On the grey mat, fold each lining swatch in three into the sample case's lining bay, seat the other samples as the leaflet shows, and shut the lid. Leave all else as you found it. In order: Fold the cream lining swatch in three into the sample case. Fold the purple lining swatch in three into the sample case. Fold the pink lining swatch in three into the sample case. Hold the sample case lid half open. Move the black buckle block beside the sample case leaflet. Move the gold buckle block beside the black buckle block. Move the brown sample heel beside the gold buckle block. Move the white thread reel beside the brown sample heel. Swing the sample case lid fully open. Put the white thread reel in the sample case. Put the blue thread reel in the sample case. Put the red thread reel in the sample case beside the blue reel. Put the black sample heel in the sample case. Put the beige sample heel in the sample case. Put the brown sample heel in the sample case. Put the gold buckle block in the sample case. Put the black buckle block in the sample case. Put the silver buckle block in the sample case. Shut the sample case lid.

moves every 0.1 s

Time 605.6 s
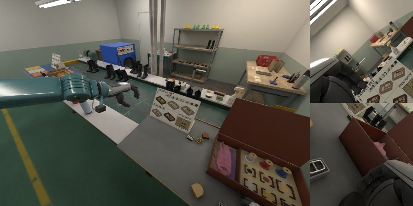C537 R611682268501600507515493599052t515513624i521580625m504580625e632568236 L474571350528591531438542434041t515481624i521425625m504425625e385528280 E500537

R500505500
R500504500
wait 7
Rt500501500
Rt500506500i500496500m500498500
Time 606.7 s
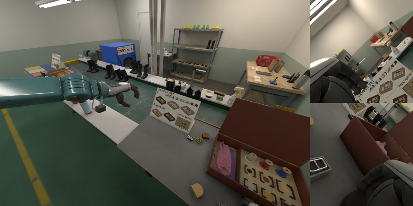C537 R611683268501600507515493599052t515513624i521580625m504580625e632570236 L474571350528591531438542434041t515481624i521425625m504425625e385528280 E500537

Rt500501500i500499500m500499500
Rt500506500i500496500m500497500
Rt500501500m500497500
Rt500504500i500497500m500499500
Rt500499500i500499500m500499500
Rt500501500i500498500m500499500
Rt500507499i500495499m500497499
Rt500501500i500498500m500497500
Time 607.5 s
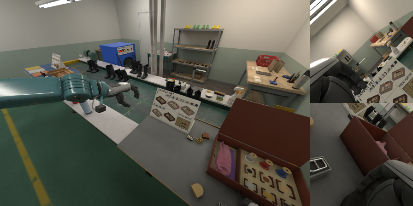C537 R611683268501600507515493599040t515520624i521574625m504576625e632569236 L474571350528591531438542434041t515481624i521425625m504425625e385528280 E500537

Rt500505500i500497500m500498500
Rt501510498i500493499m500497499
Rt501516497i499490498m500496499
hold
Rt501515497i499489498m500494499
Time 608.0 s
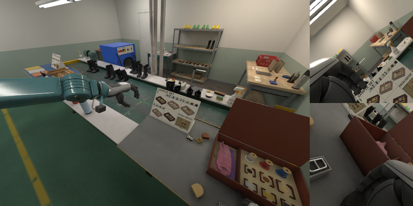C537 R611683268501600507515493599037t515522624i521573625m504575625e632570236 L474571350528591531438542434041t515481624i521425625m504425625e385528280 E500537

Ri500489498
hold
Rt501515497
hold
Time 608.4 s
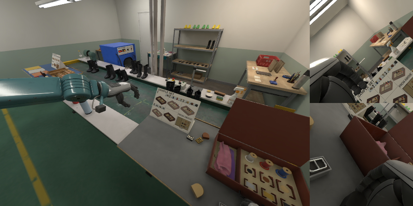C537 R611683268501600507515493599037t515521624i521572625m504574625e632570236 L474571350528591531438542434041t515481624i521425625m504425625e385528280 E500537

hold
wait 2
R499493499
R499487499
R500483499
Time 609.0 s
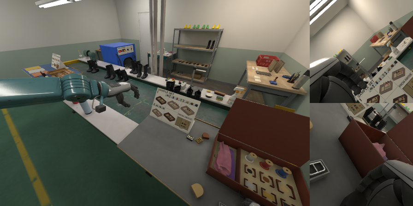C537 R611679268501600507515493599037t515521624i521572625m504574625e633567235 L474571350528591531438542434041t515481624i521425625m504425625e385528280 E500537

R500481499
R500479499
R500479499
R500479500
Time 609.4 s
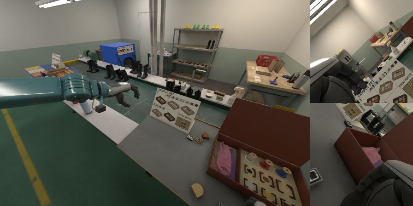C537 R611670267501600507515493599037t515521624i521572625m504574625e635559234 L474571350528591531438542434041t515481624i521425625m504425625e385528280 E500537

R500480500
R500480500500501500500
R501481501500502500500
R504481506500504500500
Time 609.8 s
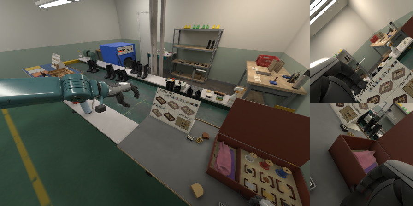C537 R611662268502600507517493598037t515521624i521572625m504574625e636552232 L474571350528591531438542434041t515481624i521425625m504425625e385528280 E500537

R509481511500506500500
R515482518500507500500
R519484523500507500500
R521487527500507500500
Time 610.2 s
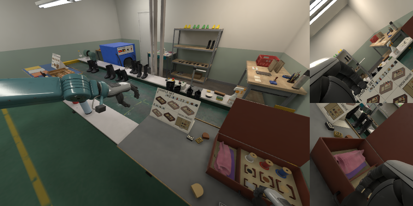C537 R618654276502600507527493596037t515521624i521572625m504574625e637544231 L474571350528591531438542434041t515481624i521425625m504425625e385528280 E500537

R522491528500507500500
R524496530500508500500
R525499531500509500500
R526502533500508500500
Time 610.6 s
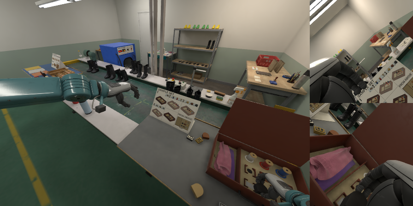C537 R628653289503600506539494592037t515521624i521572625m504574625e637544232 L474571350528591531438542434041t515481624i521425625m504425625e385528280 E500537

R527504535501508500500
R525505534501508500500
R524505532500508500500
R521506527500506499500
